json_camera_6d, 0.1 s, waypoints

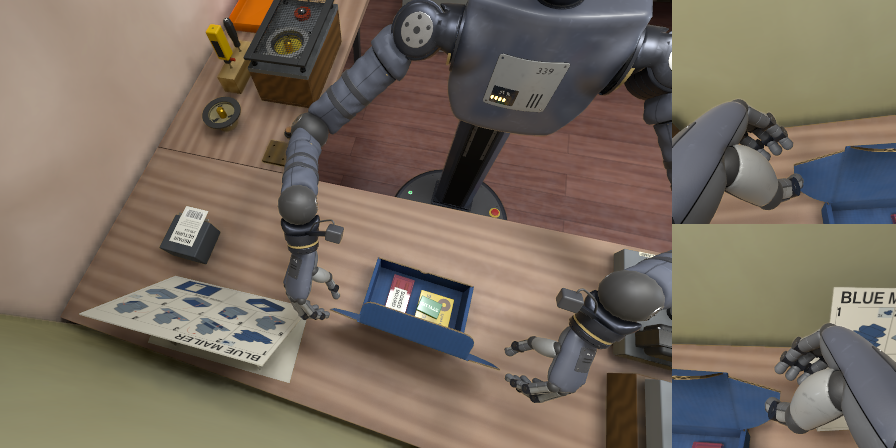R -15 164 696, 53 59 61, -56 78 -26, 28, tips 15 25 124, 21 68 125, 4 68 125, -12 68 122, -28 70 109. L 322 257 612, -43 31 85, 9 -92 38, 30, tips 15 -25 124, 21 -69 125, 4 -70 125, -13 -69 122, -27 -71 109. Base. Camera 929, -11 -39 -91
{"right": {"position": [-0.015, 0.164, 0.696], "rotation": [0.634, 0.206, -0.745, -0.562, 0.784, -0.262], "gripper": 0.028, "thumb": [0.015, 0.025, 0.124], "index": [0.021, 0.068, 0.125], "middle": [0.004, 0.068, 0.125], "ring": [-0.012, 0.068, 0.122], "little": [-0.028, 0.070, 0.109]}, "left": {"position": [0.322, 0.257, 0.612], "rotation": [-0.899, -0.235, -0.369, 0.087, -0.923, 0.376], "gripper": 0.030, "thumb": [0.015, -0.025, 0.124], "index": [0.021, -0.069, 0.125], "middle": [0.004, -0.070, 0.125], "ring": [-0.013, -0.069, 0.122], "little": [-0.027, -0.071, 0.109]}, "base": [0.000, 0.000, 0.000]}

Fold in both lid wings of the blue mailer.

{"right": {"position": [-0.015, 0.165, 0.696], "rotation": [0.638, 0.201, -0.743, -0.559, 0.785, -0.267], "gripper": 0.028, "thumb": [0.015, 0.025, 0.124], "index": [0.021, 0.068, 0.125], "middle": [0.004, 0.068, 0.125], "ring": [-0.012, 0.068, 0.122], "little": [-0.028, 0.071, 0.109]}, "left": {"position": [0.316, 0.264, 0.616], "rotation": [-0.903, -0.241, -0.356, 0.095, -0.920, 0.381], "gripper": 0.029, "thumb": [0.015, -0.027, 0.124], "index": [0.021, -0.066, 0.125], "middle": [0.004, -0.070, 0.125], "ring": [-0.013, -0.069, 0.122], "little": [-0.027, -0.071, 0.109]}, "base": [0.000, 0.000, 0.000]}
